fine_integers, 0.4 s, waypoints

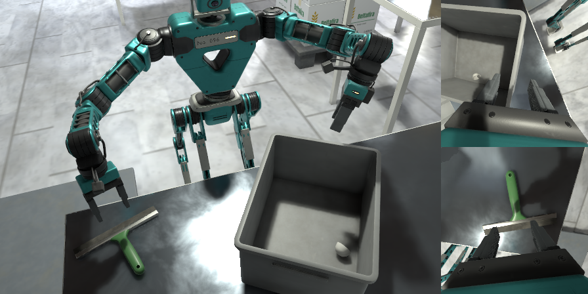R 582 -434 917, 20 7 -98, 32 -95 0, 66. L 588 199 1045, 3 -33 -94, -81 55 -21, 60. Camera 1256 -281 1671, -72 17 -67, 27 96 -6
58207,-43429,91656,-30487,-5011,-3242,6617,58834,19941,104518,13541,-26512,4648,5973

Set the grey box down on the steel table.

58212,-43428,91659,-30486,-5013,-3241,6617,58813,20089,104943,13544,-26515,4642,5924
